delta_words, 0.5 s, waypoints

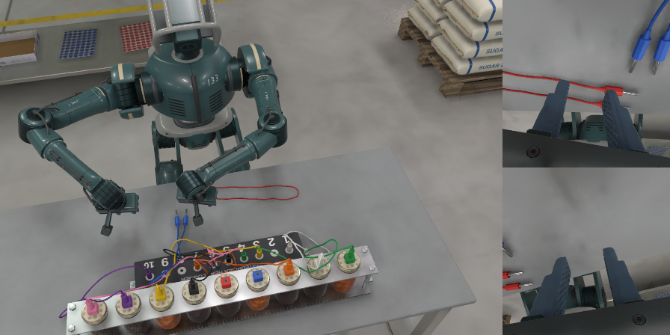R -388 1125 792, -3 92 39, -100 0 -7, 36. L -159 1136 830, 4 92 39, -99 0 11, 36. Base. Camera 2050, 0 76 65, 100 1 0

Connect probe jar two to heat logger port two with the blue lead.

R right 0 L right 0 B502442509
